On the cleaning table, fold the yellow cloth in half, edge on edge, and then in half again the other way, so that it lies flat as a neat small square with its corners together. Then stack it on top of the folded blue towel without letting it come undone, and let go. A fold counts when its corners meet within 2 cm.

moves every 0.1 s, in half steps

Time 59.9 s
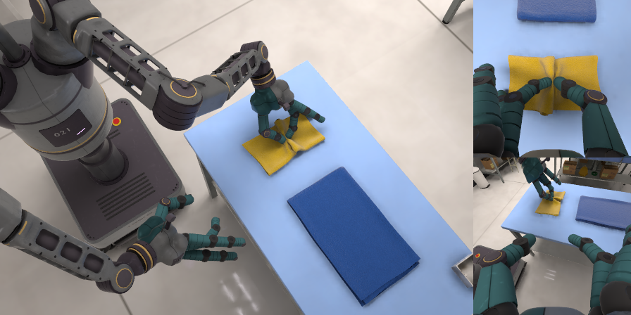C568 R456847339555555563575500434081t500444732i537664706m500553735r463664706e340717323 L528891424532581451416500445002t500519731i537358724m500488732r463363727e448761389

L497462499t500486494i500505503m500520491r500498499
L497472499t500488495i500507504m500517493
L498480501i500504502m500516493r500497498
Lt500490496i500503501m500514494r500497498
Li500503501r500497498
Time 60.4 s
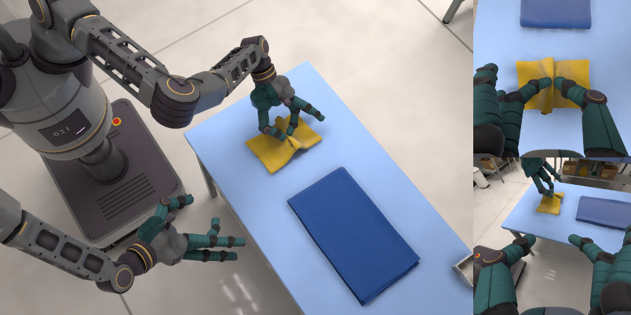C568 R456847339555554563575500434081t500444732i537664706m500553735r463664706e340717323 L528885424532581451416499445004t500519731i537364728m500487732r463363727e447756389

Li500504502r500496497
Li500505502
Li500505502
L497504499r500494496
L497518499i500505502
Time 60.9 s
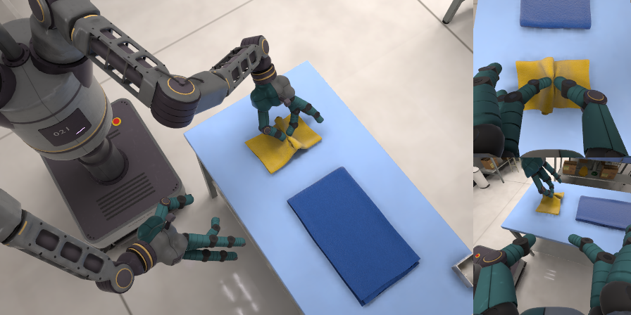C568 R456847339555555563575500434081t500444732i537664706m500553735r463664706e340717323 L528886424532581450416499445004t500519731i537372731m500487733r463365729e448757389

L498532501e502534503
L497540502e503540505
L496540500e504536507
L498530501t500488495m500516493r500493495e504526507
L497522502t500490496i500495498m500513494r500494496e498524501
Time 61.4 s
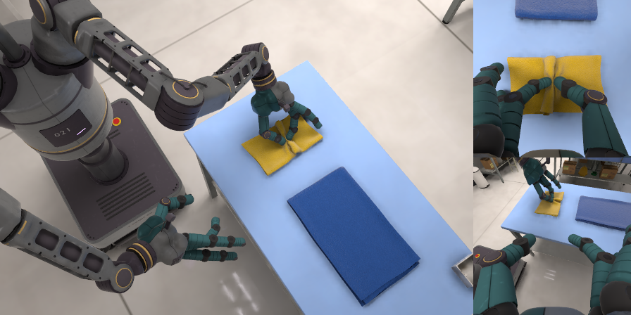C568 R456847339555555563575500434081t500444732i537664706m500553735r463664706e340717323 L528895424532581450416499446004t500519731i537375732m500487732r463362727e448764390

L496516500t500495498i500479489m500506498r500486490e503514505
Lt500506500i500468480m500492501r500477483e509512511
Lt500505501i500472481m500493502r500479484
Lt500508501i500480485m500489502
L496504500t500509502i500489491m500488503r500493493
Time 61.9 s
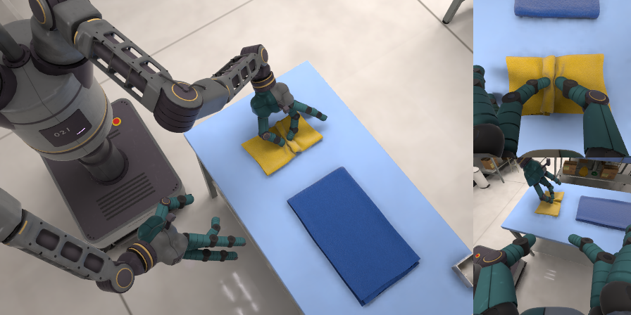C568 R456847340555555563575500434081t500444732i537664706m500553735r463664706e340717323 L528897424532581451416500445012t500523731i537341711m500483732r463340711e448765390

Lt500512501m500484503r500496496
L497504502t500512501m500484503
Lt500511501i500496497m500483503
L498506501t500515501m500479503
Lt500514500m500479502
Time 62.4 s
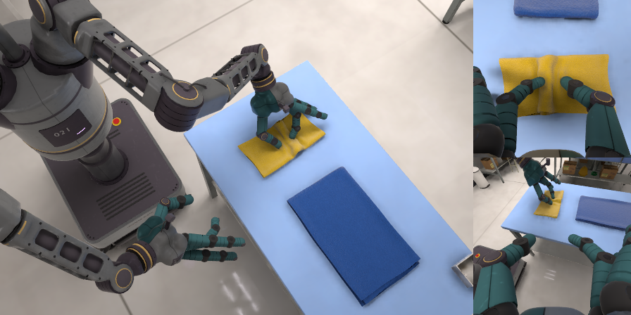C568 R456847339555554563575500434081t500444732i537664706m500553735r463664706e340717323 L528897424532581450416500445041t500537732i537337708m500468734r463336707e448765390

L497506502t500512500i500499499m500481502
Lm500485502
Lt500494499i500502501m500506500r500502502
Lt500482496i500505504m500523495r500509508
Lt500472492i500508506m500537488r500510508
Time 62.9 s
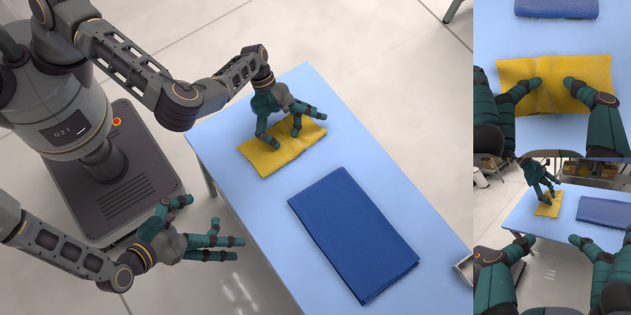C568 R456847339555555563575500434081t500444732i537664706m500553735r463664706e340717323 L528897424532581450416500445045t500540731i537343713m500467732r463339709e448766390

Lt500475492i500508506m500534487r500510508
Lt500484496i500507505m500518494r500510508
Lt500493500i500505503m500503502r500510507
Lt500498502i500503502m500496505r500510507
Lt500500502m500494505r500510507
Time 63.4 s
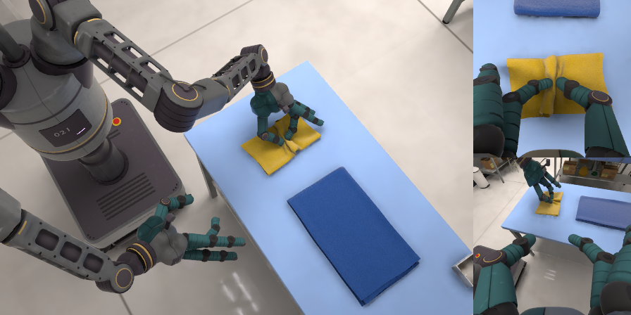C568 R456847339555555563575500434081t500444732i537664706m500553735r463664706e340717323 L528897424532581451416500445006t500524728i537361726m500489727r463348717e448766390

Lt500500502m500494504r500511507
Lm500495503r500511507
Lt500501501i500494496m500495503r500511507
Lt500501501i500491494m500495503r500511507
Li500489492m500495502r500507504
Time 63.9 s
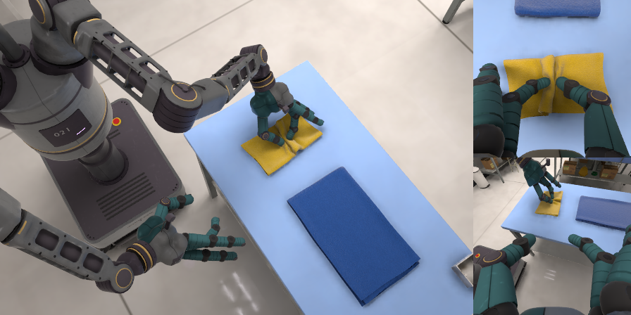C568 R456847339555555563575500434081t500444732i537664706m500553735r463664706e340717323 L528897424533581452416501445013t500524730i537361726m500483731r463355721e448765390

Li500487491m500495502r500503502
Lt500501501i500487491r500498499
Lt500502501i500487490m500496502r500495497
Li500493495m500496502r500495496
Lt500506501i500493495m500493502
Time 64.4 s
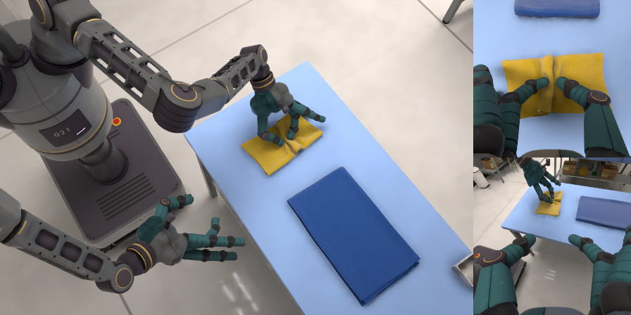C568 R456847339555554563575500434081t500444732i537664706m500553735r463664706e340717323 L528897424533581451416501445015t500524730i537349718m500480732r463352720e448765390

Lt500515502i500490491m500483503r500494495
Lt500521501i500493494m500476502r500493495
Lt500520501i500494494m500476502r500493494
Lt500517501i500494494m500479502r500490492
Lt500513501i500494494m500483502
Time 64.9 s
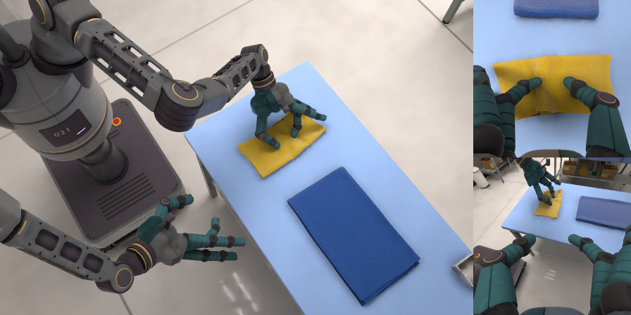C568 R456847339555555563575500434081t500444732i537664706m500553735r463664706e340717323 L528897424532581450416500445055t500545731i537344713m500461733r463341711e448765390

Lt500510500i500492493m500485502
Lt500509501m500484503
Lt500514500i500496496m500478502
Lt500519500i500494495m500471502
Lt500525499m500464501
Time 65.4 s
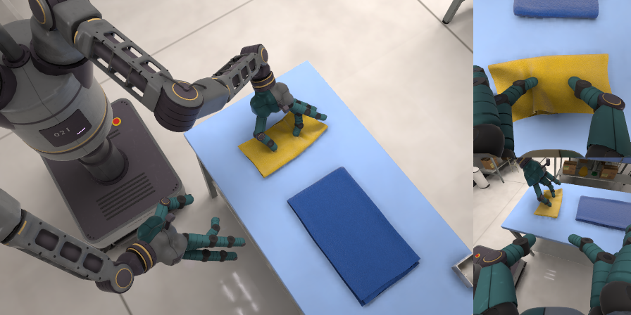C568 R456847339555554563575500434081t500444732i537664706m500553735r463664706e340717323 L528897424532581450416500445074t500555731i537341712m500452733r463336707e448765390

Lt500522499i500494494m500468500
Li500495495m500475500
Lt500499501i500497497m500501501r500501501
Lt500481500i500499499m500527499r500506505
Lt500470498i500504503m500544495r500510508
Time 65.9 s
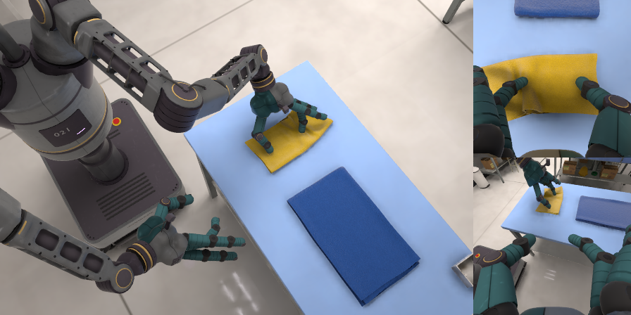C568 R456847339555555563575500434081t500444732i537664706m500553735r463664706e340717323 L528897424533581451416501445112t500571731i537341711m500430734r463337708e448766390

Lt500467496i500508507m500549491r500510508
Lt500475496i500506505m500533493r500509507
L498496501t500491499i500501500m500508499r500503502
L497488499t500500502i500493494m500491505r500496497
L497478499t500512504i500487489m500475508r500493494
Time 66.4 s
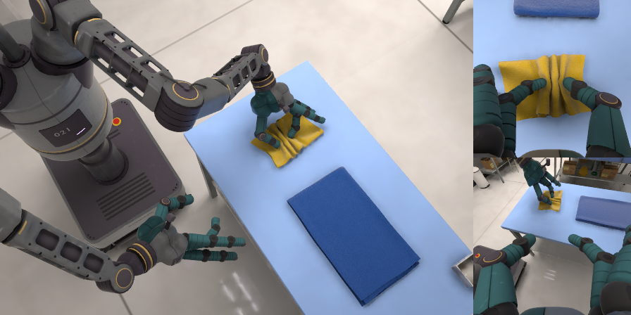C568 R456847339555555563575500434081t500444732i537664706m500553735r463664706e340717323 L528897424532581451416500445042t500542729i537352720m500472728r463346715e448765390

L497468502t500519503i500484487m500469506r500490492
L491458512t500522502m500466503
L485450522497500499500t500501501i500493494m500499501e504480502
L475444537494502497500t500489500i500497497m500511500e510484510
L463446551491502496500t500488500m500512500e524484526
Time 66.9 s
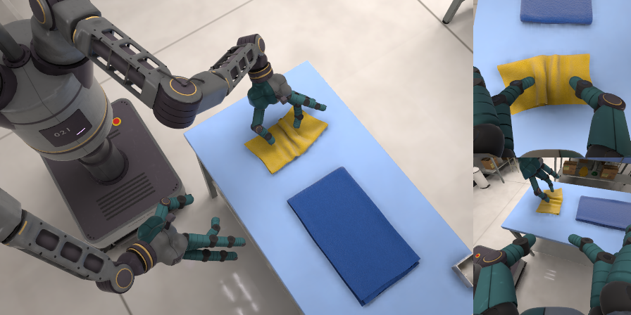C568 R456847339555554563575500434081t500444732i537664706m500553735r463664706e340717323 L525886428533580450416500445079t500555732i537337708m500447735r463336707e449759390

L462452559490502494500t500495500m500505500e533490538
L463464556488502495500t500495500m500505500e536504544
L470470545488504495500e533512541
L476478534491504496500t500498500m500503500
L488484519495502499500t500491498i500500499m500513497r500504503
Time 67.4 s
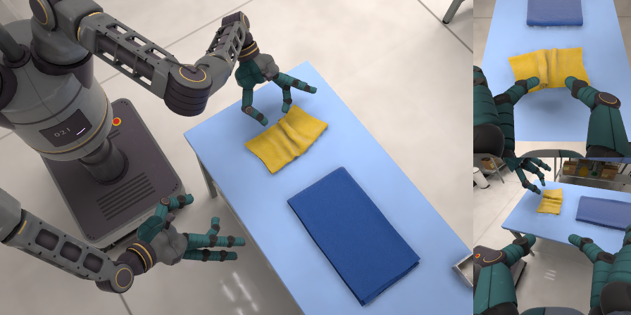C568 R456847340555554563575500434081t500444732i537664706m500553735r463664706e340717323 L517877440537574444416501446063t500547732i537339710m500456735r463336707e456758398

Lt500498499i500497497m500503499r500501500
Lt500499500i500494494m500499500r500499499
Lt500503501i500496496
L497496502t500502501i500496496m500497501
hold
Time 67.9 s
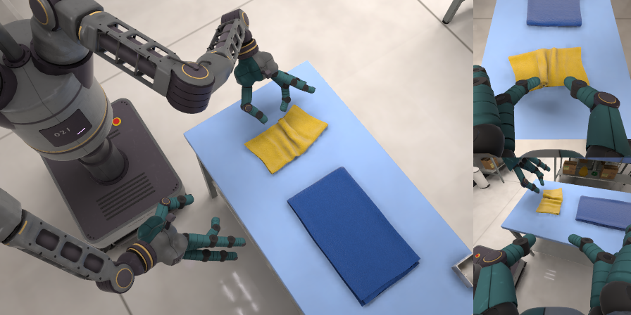C568 R456847339555554563575500434081t500444732i537664706m500553735r463664706e340717323 L517877442537573443416500446058t500544732i537343713m500458734r463336706e457758400

L497496502i500496496
L497496502i500496496
Li500496497
hold
hold
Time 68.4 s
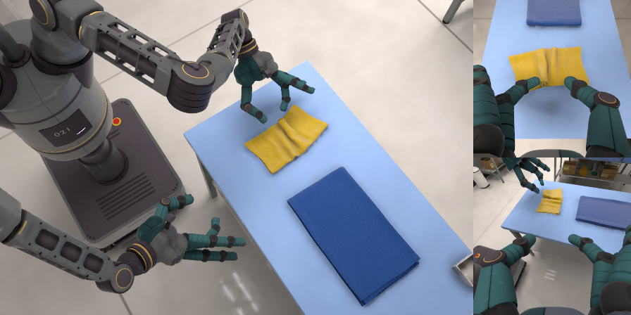C568 R456847339555555563575500434081t500444732i537664706m500553735r463664706e340717323 L516877442537573443416500446059t500545732i537344714m500457734r463336707e457758400

L505506493501496502500t500505500i500494494m500496500
L514518480505494504500t500510500i500494494m500490500
L527532466511490507500t500515500i500494494m500485500e467504459
L535540457515488510500t500518500i500493494m500483500
L536544454517488509500t500519500m500482500
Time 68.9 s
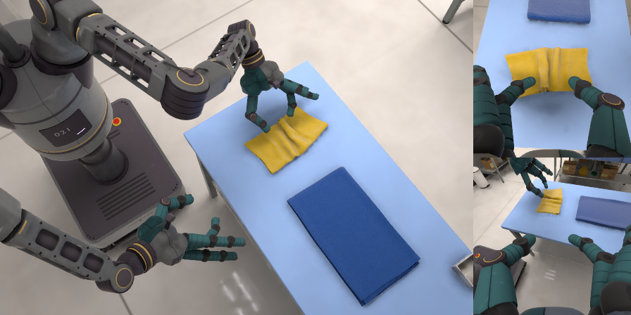C568 R456847339555555563575500434081t500444732i537664706m500553735r463664706e340717323 L522884436535578449419498441087t500558732i537342712m500443734r463336707e452758394

L533544461516488507500t500519500m500482500
L521540472511490503500t500519500i500497497m500482500e470518468
L510534485507492500500i500498498e478526478
L503528494
L501524497503498498500i500496496
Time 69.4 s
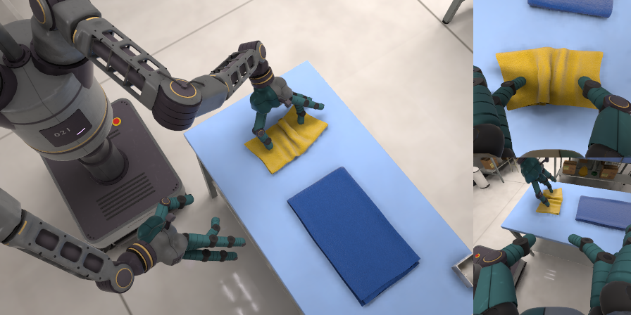C568 R456847339555555563575500434081t500444732i537664706m500553735r463664706e340717323 L528895429534584457424498436133t500582732i537339709m500421735r463336707e448761389

R498496501 L498512501
L496504500
hold
hold
Lt500502500m500497501
L497502499t500506499m500493500
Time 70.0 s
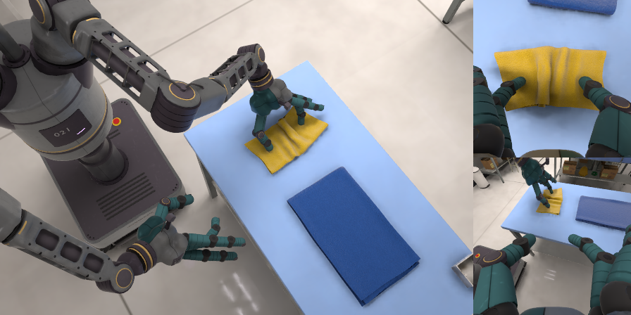C568 R456847339555555563575500434081t500444732i537664706m500553735r463664706e340717323 L528897429535584458424500435134t500583732i537339710m500420734r463336707e447762388

R496496500 Lt500507499m500492500
Lt500507500m500493500
hold
R498496501 Lt500503500
L497502502t500503500m500496500
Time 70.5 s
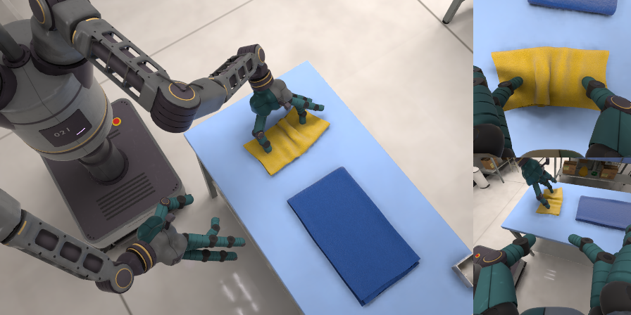C568 R456847339555554563575500434081t500444732i537664706m500553735r463664706e340717323 L528897429536584458424500435149t500590732i537339710m500413735r463336707e447762388

Lt500505500m500495500
Lm500495500
L495502503
Lt500504500m500495500
L497502502t500505500m500495500
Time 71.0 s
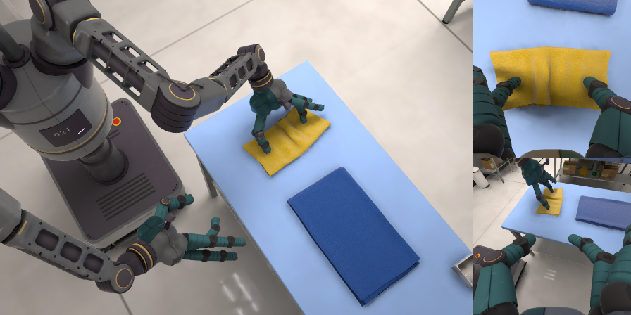C568 R456847339555555563575500434081t500444732i537664706m500553735r463664706e340717323 L528897429535584458424500435159t500595732i537339710m500407735r463336707e447762388

Lm500495500
Lm500497500
Lt500506499m500495500
Lt500506499
Lt500507499m500495500
Lt500508499m500494499
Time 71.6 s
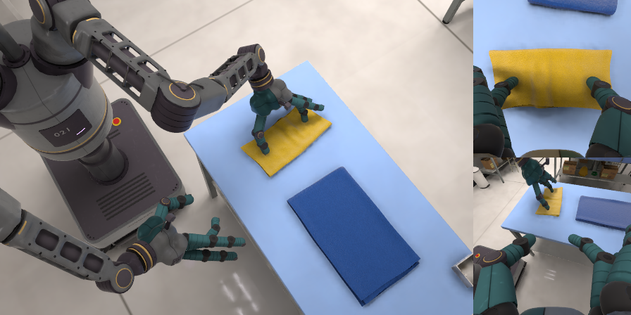C568 R456847339555555563575500434081t500444732i537664706m500553735r463664706e340717323 L528897429535584458424500435173t500602731i537339710m500401735r463336707e447762388

Lm500495500
Lt500505500
Lt500505500m500495500
Lt500505500m500494499
Lt500505500m500493499
Lt500506500m500491499
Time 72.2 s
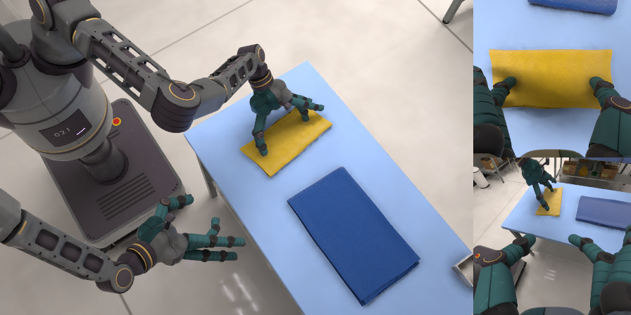C568 R456847339555555563575500434081t500444732i537664706m500553735r463664706e340717323 L528897429535584458424500435186t500610731i537339710m500396735r463336707e447762388

Lt500504500m500491499
Lt500502500m500493499
Lt500504500m500492499
Lt500504500m500491499
Lt500503500m500491498
Lm500493498
Lt500504499m500490497
Lt500504500
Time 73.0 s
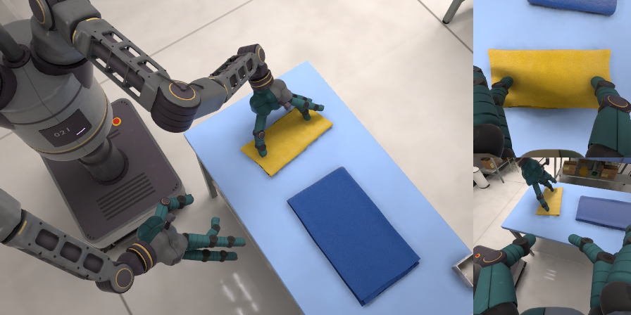C568 R456847339555555563575500434081t500444732i537664706m500553735r463664706e340717323 L528897429535584458424500435201t500614732i537339710m500385734r463336707e447762388

Lm500490497
Lm500493498
L496498500m500494499
L496492500t500502500
L496486500t500501500m500499500
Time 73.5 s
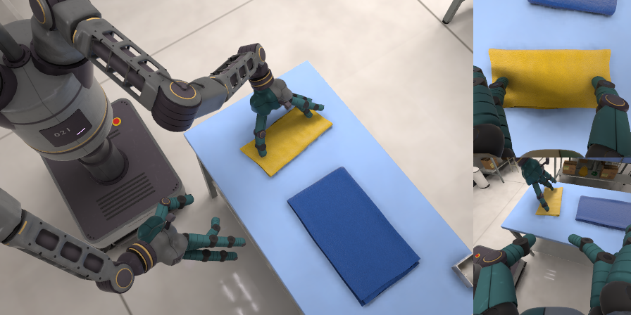C568 R456847339555555563575500434081t500444732i537664706m500553735r463664706e340717323 L528897429535584458424499435202t500616733i537339710m500377733r463336707e447762389

L496476500t500500501m500501501
L497468502t500500501m500505502
L491458512t500502500m500506502e499482498
L481450523497502499500t500499499i500497497m500508501e503482501
L467444535493504495500t500493499m500511501e514484513
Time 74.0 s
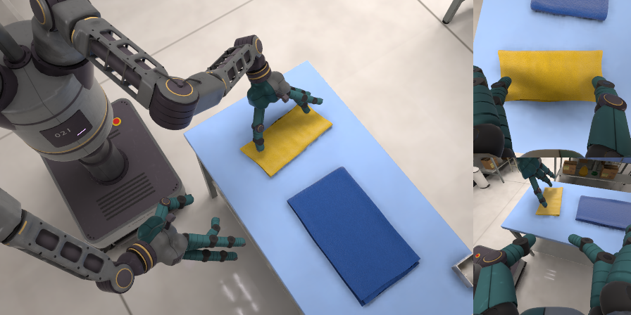C568 R456847339555555563575500434081t500444732i537664706m500553735r463664706e340717323 L525887432536583458424500435202t500616733i537340710m500385735r463336707e446757388

L460444546488504491500t500490499m500512500e526492529
L458454552484504488500t500491499m500511500
L459468549485506490500t500493499m500510499
L469474538486506492500t500494499m500510499
L476480527488504495500t500494500m500511500e531512538
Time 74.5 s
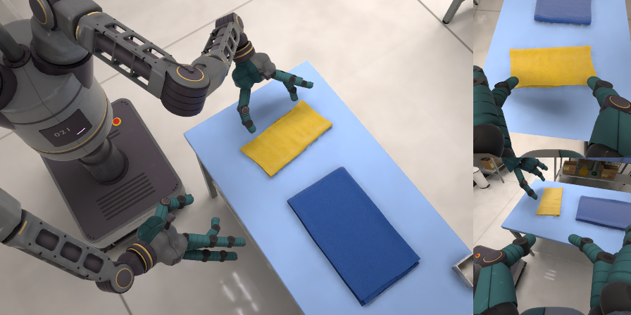C568 R456847339555554563575500434081t500444732i537664706m500553735r463664706e340717323 L516877444542574448421502438171t500603732i537340711m500404734r463336707e454755396

Re504510500 L486488515t500493500m500512500e517512522
Lt500492500m500512500
R497494499 Lt500492500m500512500
Lt500492500m500512500
Lt500492500m500512500
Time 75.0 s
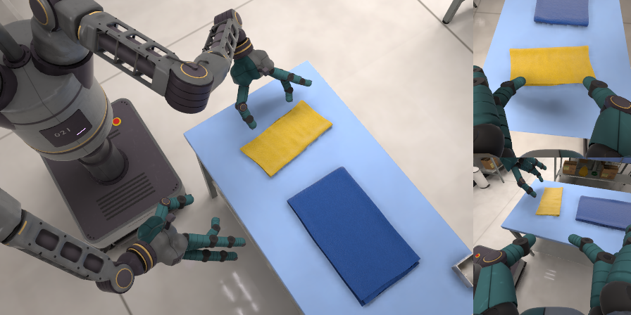C568 R456847339555555563575500434081t500444732i537664706m500553735r463664706e340717323 L515876445542573446421500439142t500592732i537340711m500422734r463336707e456756399

Lt500491500m500512500
Lt500491500m500512500
Lt500490500m500512500
Lt500490500m500512500
L498496501t500490500m500512500
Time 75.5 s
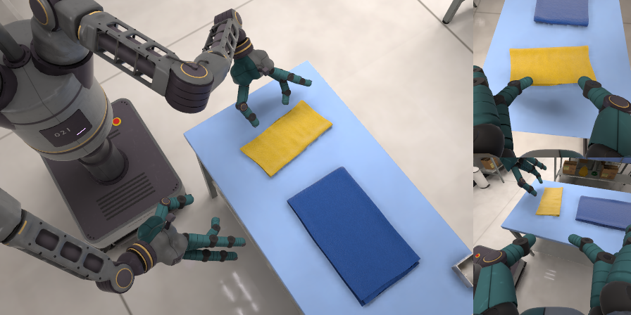C568 R456847339555555563575500434081t500444732i537664706m500553735r463664706e340717323 L515876445542573446421500439110t500579732i537340711m500440734r463336707e456756399

Lt500490500m500512500
Lt500490500m500512500
Lt500490500m500512500
Lt500489500m500505500
L496496500t500489500m500505500
